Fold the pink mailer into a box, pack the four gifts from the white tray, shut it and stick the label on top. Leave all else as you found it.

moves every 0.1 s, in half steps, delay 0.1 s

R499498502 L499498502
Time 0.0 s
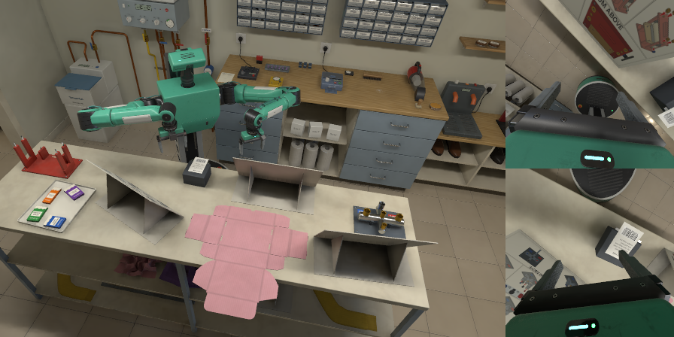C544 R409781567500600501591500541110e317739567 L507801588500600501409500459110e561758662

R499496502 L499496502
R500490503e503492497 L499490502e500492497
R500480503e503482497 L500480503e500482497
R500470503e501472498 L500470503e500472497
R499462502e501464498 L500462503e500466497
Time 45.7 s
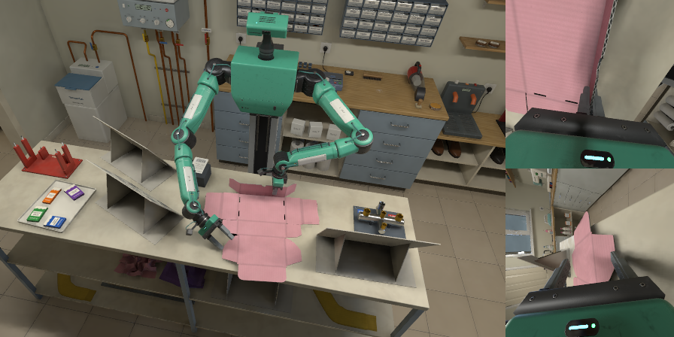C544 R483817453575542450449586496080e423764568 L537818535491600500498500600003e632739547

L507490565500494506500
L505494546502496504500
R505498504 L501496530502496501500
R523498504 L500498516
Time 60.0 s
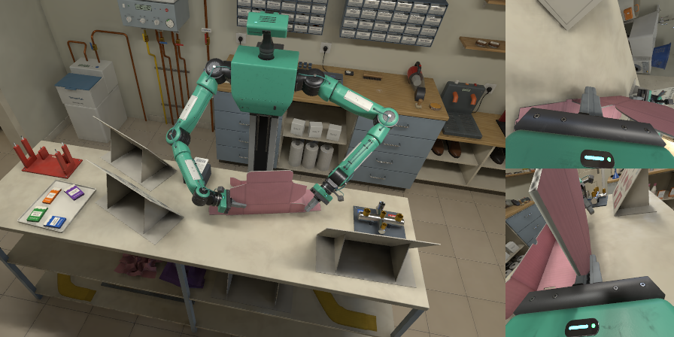C544 R502811504594534508508502400003e412777583 L572820503435562456434426493000e667738582

L484518558
L490502569500500497500
L483498565501500493500
L467498556500500484500
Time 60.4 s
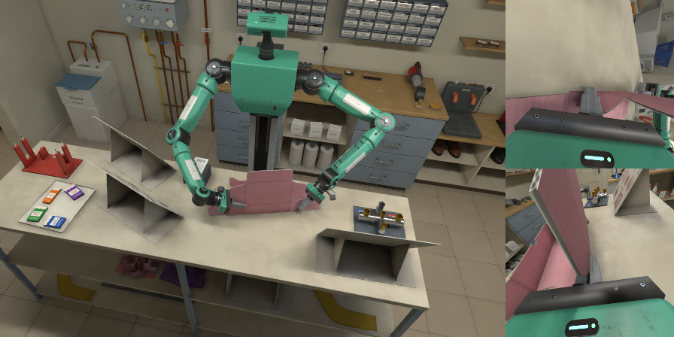C544 R502811504594534509509501400003e412777583 L566825514436563456432427494000e667747588

L451500547501500477500
L437500530499498470500
L429498512496496465500e443562453
L433498495493494465500
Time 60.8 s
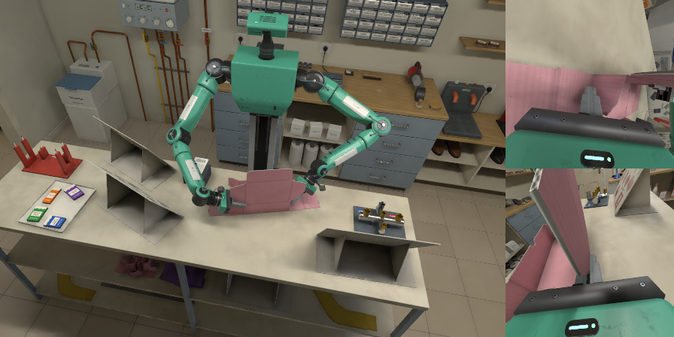C544 R502811504594533509509501400003e412777583 L558826522446572456422438492000e664755588

L441496480488492468500
L453496469489494477500
L463496463490496484500
L478498467494498492500
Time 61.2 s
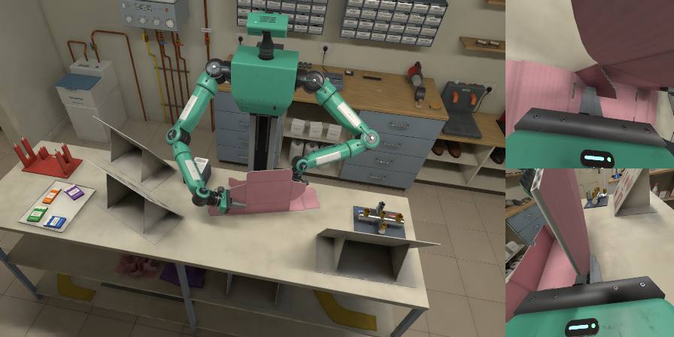C544 R502811504594533509509502400003e412777583 L545825517467579449410457491000e648769576

L490498481
L523480504
L559458527500500500500
L579452537509504502500
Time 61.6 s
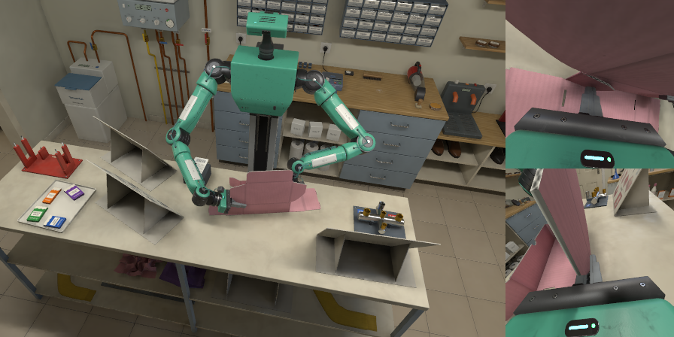C544 R502811504594533508508502400003e412777583 L545824514469579447409459492000e648768575

L581462539519510506500
L580472536527514508500e571404538
L582474534532516509500
L582474534533518511500
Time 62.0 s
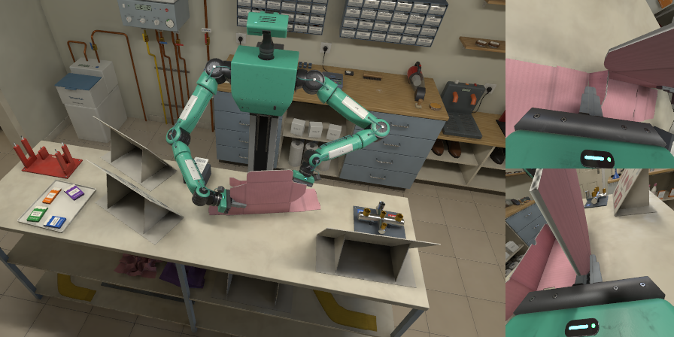C544 R502811504594534508508502400003e412777583 L564815523462584461410456492000e667746587

L582474534533518511500
L582472534533516511500
L579472534532516509500
L554480523523512507500
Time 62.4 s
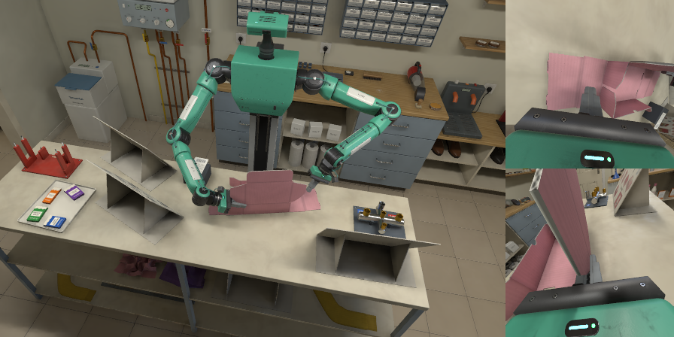C544 R502811504594534508508502400003e412777583 L582809531453587487413451492000e675731597

hold
hold
hold
R496502502501500498500 L519518503
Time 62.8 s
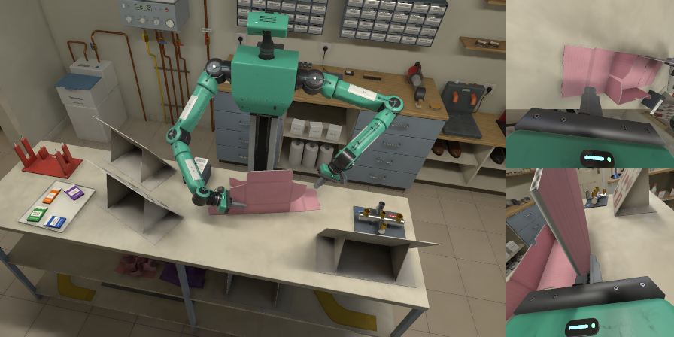C544 R502811504594534508508502400003e412777583 L587808533450587495414450492000e676730598

R495492503501500496500 L539536504
R493486502501500493500 L546544505
R492478501501502490500 L542546507
R492480501499502489500 L534552506
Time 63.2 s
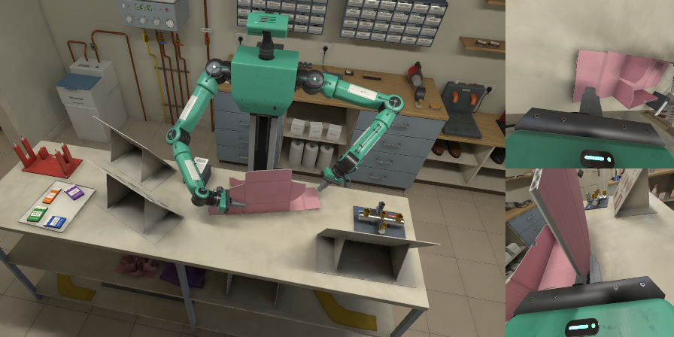C544 R501809504595530509508503400003e412777584 L594815533450586496414450491000e677729601

R493484502499500489500 L522554506
L496548502
R497496500 L472538499
L462522498
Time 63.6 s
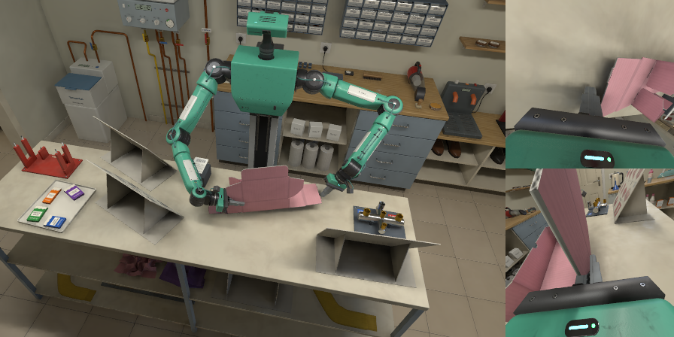C544 R500807504596526509508503400003e412778584 L598825534450586496414450492000e676732600

L463508500
R499498504 L477500502
L490496502
R504508501499500504500 L490468502
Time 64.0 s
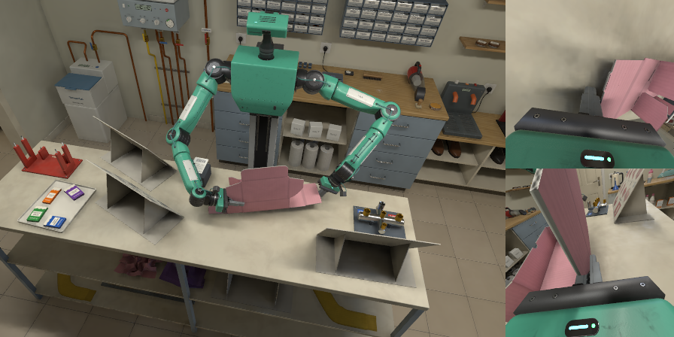C544 R500807504596526509508503400003e412778584 L591829533450587495414450491000e674737597

R507518501498500509500 L479438500
R508522499498500511500 L469426499
R507524501498500511500 L460428500
R504514501 L457438500
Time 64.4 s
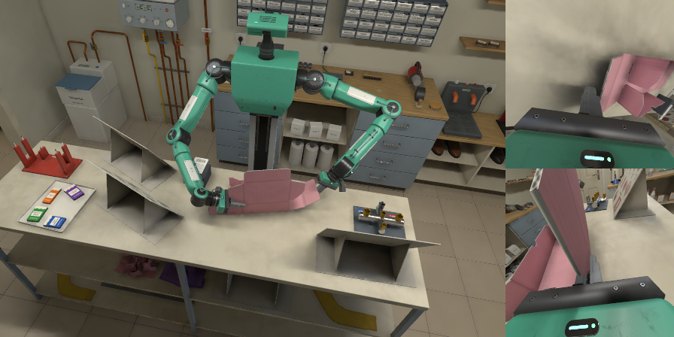C544 R502811503594532509508503400003e413777583 L586817533450587495414450491000e674734596

L454448497
R499510502 L450456496e488504471
L446460495e485506466
Re500496497 L437466496e478520462
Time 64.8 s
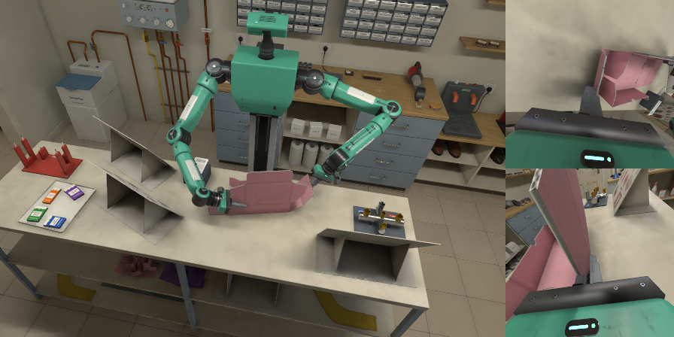C544 R502811503594534509508503400003e413777583 L578807532450587495414450492000e673734593

L430474495
R499510502499500502500 L426476494
L429478493497500500540
L446496492490496499540
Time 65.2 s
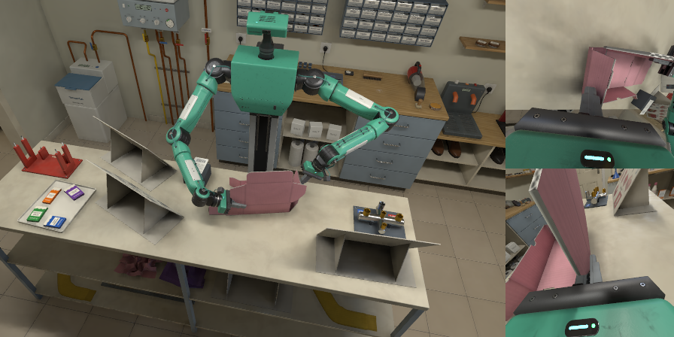C544 R502811503594534509508503400003e412775582 L564801530450587495414450491000e668739584

L463514491483490498540
L472530489477486496540
L474538488474486490526
L471540488472486486500
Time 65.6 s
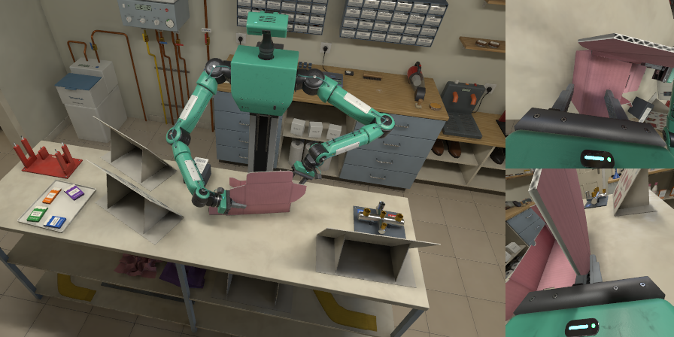C544 R502811503594533509509503400003e412775582 L555804527454587480413452492076e662747578

L468538488472486483484
L467532487473488476500e446550461
L469524486477488472500
L481512491486492480500
